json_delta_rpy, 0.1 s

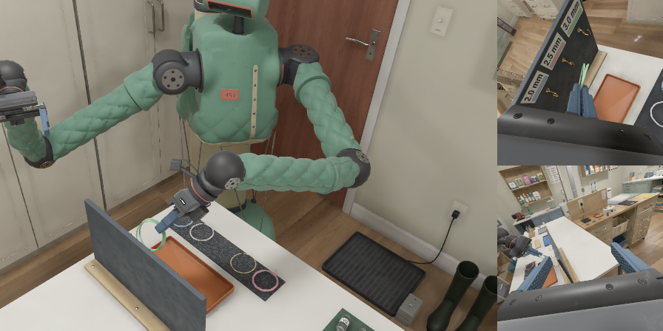R 584 -661 1184, 95 18 -24, 18 -98 -2, 110. L 786 -361 1028, 0 -69 -72, -67 54 -52, 2. Camera 1564 -423 1799, -76 25 -60, 26 96 8

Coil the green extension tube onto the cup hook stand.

{"right": {"position": {"x": -0.4, "y": -0.8, "z": 0.4}}, "left": {"position": {"x": -16.0, "y": -12.4, "z": -0.5}, "grip": 0.00}}
